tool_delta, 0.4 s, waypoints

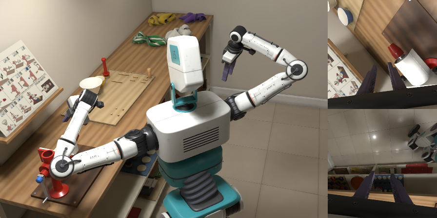R 252 945 1646, -13 96 27, -57 15 -81, 48. L -512 1002 1381, -57 74 35, 37 61 -70, 35. Base. Camera 1264, -4 56 82, 100 7 0

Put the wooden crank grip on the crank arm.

R500500500500500500500 L618461548497476531500 B500500500
